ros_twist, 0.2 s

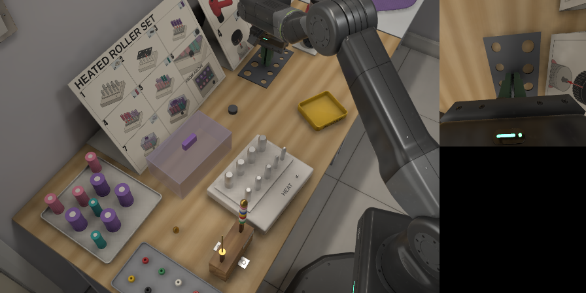R 495 -579 28, 0 0 -100, 96 -30 0, 5. Base. Camera 382 358 943, 15 -53 -83, -96 -27 0

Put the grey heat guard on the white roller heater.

twist: {linear: {x: 0.001, y: 0.007, z: 0.062}, angular: {x: 0.00, y: 0.00, z: 0.00}}
gripper: {position: 0.000}
cmd_vel: {linear: {x: 0.000, y: 0.000}, angular: {z: 0.00}}
